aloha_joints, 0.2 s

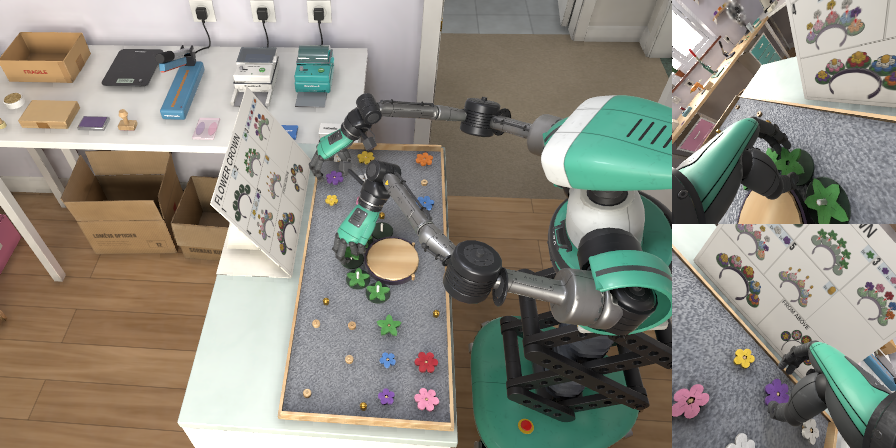R joints 81 43 -49 77 62 -73 8, 685 -261 48, 1 0 -100, 96 26 1, 50, tips 15 14 124, 24 79 125, 6 79 125, -10 40 66, -22 39 59. L joints 113 2 -99 65 70 -103 113, 614 3 50, 0 1 -100, -59 -81 -1, 35, tips 15 -21 124, 24 -71 125, 6 -72 125, -10 -43 56, -22 -42 51. Torso joints 176. Base. Camera 515 883 1190, 10 -64 -76, -99 -9 -5
[1.970, 0.031, -1.733, 1.130, 1.213, -1.791, 1.972, 0.37, 0.015, -0.021, 0.124, 0.024, -0.071, 0.125, 0.006, -0.072, 0.125, -0.010, -0.043, 0.056, -0.022, -0.042, 0.051, 1.407, 0.752, -0.860, 1.336, 1.085, -1.274, 0.146, 0.52, 0.015, 0.014, 0.124, 0.024, 0.079, 0.125, 0.006, 0.079, 0.125, -0.010, 0.040, 0.066, -0.022, 0.039, 0.059, 0.176, 0.000, 0.000, 0.000]

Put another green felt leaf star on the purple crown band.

[1.964, 0.029, -1.735, 1.128, 1.210, -1.787, 1.974, 0.21, 0.015, -0.032, 0.122, 0.023, -0.066, 0.124, 0.006, -0.067, 0.124, -0.010, -0.043, 0.056, -0.022, -0.042, 0.051, 1.407, 0.751, -0.861, 1.336, 1.085, -1.274, 0.146, 0.52, 0.015, 0.014, 0.124, 0.024, 0.079, 0.125, 0.006, 0.079, 0.125, -0.010, 0.040, 0.066, -0.022, 0.039, 0.059, 0.176, 0.000, 0.000, 0.000]
